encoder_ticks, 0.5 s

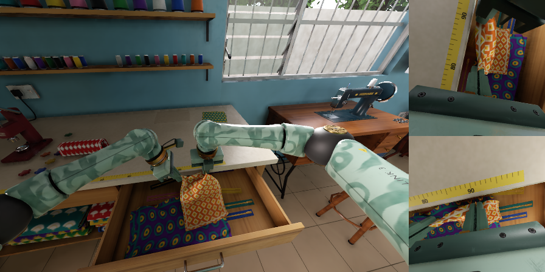R joints 100 23 -93 91 105 -98 99, 583 -85 156, 18 -1 -98, 0 -100 1, 2. L joints 85 24 -74 86 110 -88 -7, 571 23 150, 0 -43 -90, -100 -1 0, 2. Torso joints 197. Base. Head -10 35. Camera 219 -15 587, 81 -14 -57, -17 -98 0
3185,2314,995,3085,3246,928,3178,2,3015,2318,1206,3022,3300,1043,1974,2,197,0,0,2048,1934,2447

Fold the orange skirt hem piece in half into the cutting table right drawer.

3155,2305,992,3056,3207,954,3153,2,2989,2305,1207,2985,3273,1063,1936,0,197,0,0,2048,1933,2447
